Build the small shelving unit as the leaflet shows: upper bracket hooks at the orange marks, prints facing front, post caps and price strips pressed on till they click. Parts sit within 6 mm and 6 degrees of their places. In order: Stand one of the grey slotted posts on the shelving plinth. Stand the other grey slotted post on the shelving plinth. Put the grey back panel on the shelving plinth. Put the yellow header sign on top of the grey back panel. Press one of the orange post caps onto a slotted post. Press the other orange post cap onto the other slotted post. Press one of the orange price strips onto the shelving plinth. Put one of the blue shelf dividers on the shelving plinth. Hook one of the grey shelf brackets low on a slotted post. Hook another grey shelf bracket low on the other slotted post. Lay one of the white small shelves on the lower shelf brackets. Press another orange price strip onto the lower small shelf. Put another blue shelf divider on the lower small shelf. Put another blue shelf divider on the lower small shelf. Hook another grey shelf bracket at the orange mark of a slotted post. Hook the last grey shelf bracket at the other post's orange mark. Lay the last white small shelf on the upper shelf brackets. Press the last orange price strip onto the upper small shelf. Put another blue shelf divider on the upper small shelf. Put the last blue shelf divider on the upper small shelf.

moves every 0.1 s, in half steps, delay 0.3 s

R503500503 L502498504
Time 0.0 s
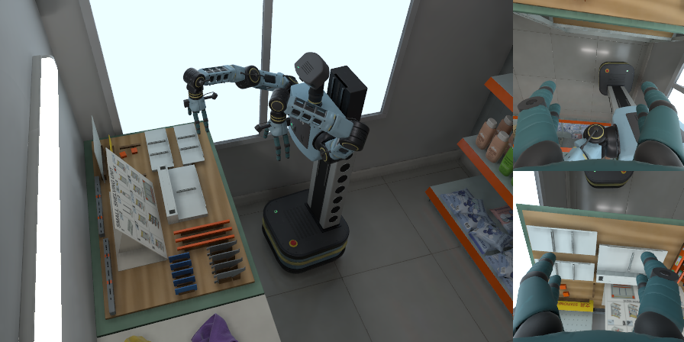C547 R447831636500600500538500407111t519434631i519566631m481566631r481434631e499806683 L528813582500600500462500592112t519566631i519434631m481434631r481566631e598786568

hold
L500500506506500504500
L498502512515500511500e516506496
L497500519527500519500e529510492
L493496525541498526500e542514491
L488488533556496535500e552522485
L482474540571492546500e565532479
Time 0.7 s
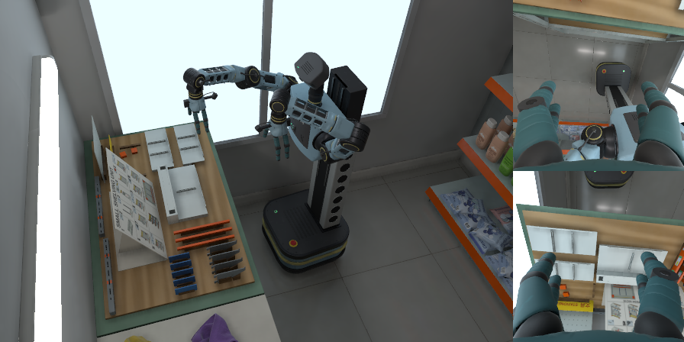C547 R447831636500600500538500407111t519434631i519566631m481566631r481434631e499807683 L528814583497600505462494592112t519566631i519434631m481434631r481566631e599787568

L475452543585488558500e574542475
L470424536599480567500e579556471
L467394520613472572500e580570469
L468366492627464575500e578584463
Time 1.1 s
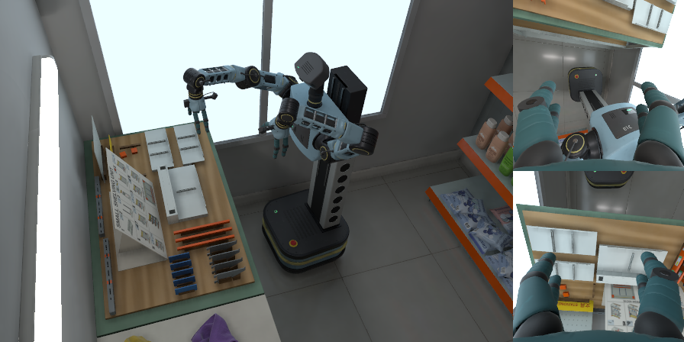C547 R447831636500600500538500407111t519434631i519566631m481566631r481434631e499807683 L525811589476590536465458583112t519566631i519434631m481434631r481566631e607790566

R502500504 L470350450640454571500e569598458
L472356401653446560500e557610455
L467388358661442539500e539620449
L454440328670444513500e516624446
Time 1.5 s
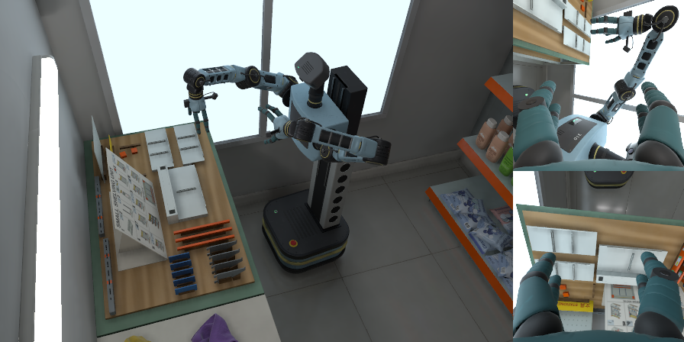C547 R447831636500600500538500407111t519434631i519566631m481566631r481434631e499807683 L519793592440537571484408534112t519566631i519434631m481434631r481566631e620800561

L436502327675456483500
L413564359673476454500
L390618424665500427500e430604436
L380662513649526405500e407590439
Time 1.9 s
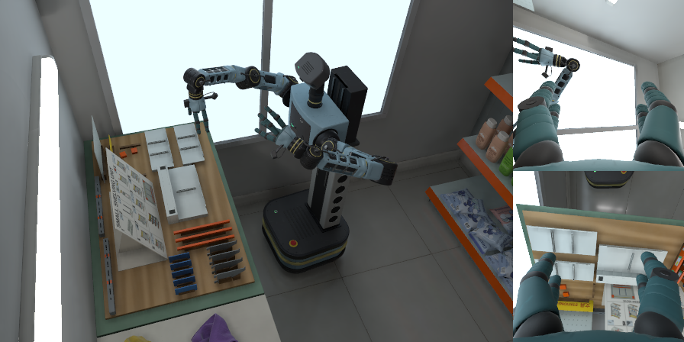C547 R447831636500600500538500407111t519434631i519566631m481566631r481434631e499807683 L513773569419463546508416446112t519566631i519434631m481434631r481566631e628818554

L390688611626552387500e388576449
Re499498503 L429702694594572372500e384552460
L486700725548578367500e393530473
L540686685496572380500e418510485
